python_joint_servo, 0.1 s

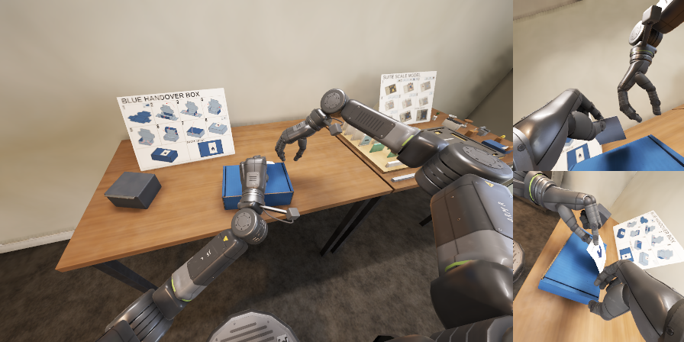R joints 91 51 -79 75 114 -72 -52, 558 -263 938, 0 0 -100, 30 95 0, 29, tips 15 25 125, 21 69 125, 4 69 125, -13 70 122, -28 72 109. L joints 36 -1 -60 101 -54 -51 75, 521 -152 965, 82 -38 -43, -47 1 -88, 0, tips 15 -41 124, 17 -52 125, 6 -45 63, -10 -43 56, -22 -42 51. Torso joints 239. Base. Head -14 39. Camera 121 -24 1331, 70 -19 -69, -24 -97 2
right.servo_j([1.586, 0.896, -1.385, 1.317, 1.985, -1.263, -0.906])
right.gripper.move(0.029)
right.move_thumb(0.015, 0.025, 0.125)
right.move_index(0.021, 0.069, 0.125)
right.move_middle(0.004, 0.069, 0.125)
right.move_ring(-0.013, 0.070, 0.122)
right.move_little(-0.028, 0.072, 0.109)
left.servo_j([0.625, -0.025, -1.047, 1.767, -0.945, -0.889, 1.318])
left.gripper.move(0.000)
left.move_thumb(0.015, -0.041, 0.124)
left.move_index(0.017, -0.052, 0.125)
left.move_middle(0.006, -0.045, 0.063)
left.move_ring(-0.010, -0.043, 0.056)
left.move_little(-0.022, -0.042, 0.051)
torso.move(0.239)
base.move(0.000, 0.000, 0.000)
head.move(-0.242, 0.677)

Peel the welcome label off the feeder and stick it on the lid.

right.servo_j([1.594, 0.834, -1.398, 1.331, 1.964, -1.242, -0.858])
right.move_thumb(0.015, 0.024, 0.125)
right.move_middle(0.004, 0.070, 0.126)
right.move_little(-0.027, 0.072, 0.109)
left.servo_j([0.607, -0.006, -1.095, 1.736, -1.042, -0.917, 1.472])
left.move_thumb(0.017, -0.051, 0.121)
left.move_index(0.018, -0.041, 0.121)
left.move_middle(0.006, -0.044, 0.063)
left.move_little(-0.021, -0.041, 0.051)
